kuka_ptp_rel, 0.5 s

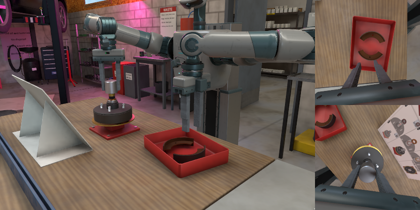R joints 110 22 -98 104 -72 86 30, 550 -42 201, 0 0 -100, 76 -65 1, 54. L joints 108 70 -102 120 -83 91 -35, 490 400 137, 0 0 -100, -99 -10 0, 47. Torso joints 644. Camera 1043 963 437, -57 -77 -28, -80 60 -2

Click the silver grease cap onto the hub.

R: PTP_REL {A1 -2.17, A2 -0.06, A3 -2.61, A4 1.35, A5 -2.89, A6 -3.17, A7 0.91}
R: GRIP(44.0)
L: PTP_REL {A1 0.09, A2 0.01, A3 0.05, A4 0.00, A5 0.08, A6 0.10, A7 0.00}
SET_torso({t1 -0.9})
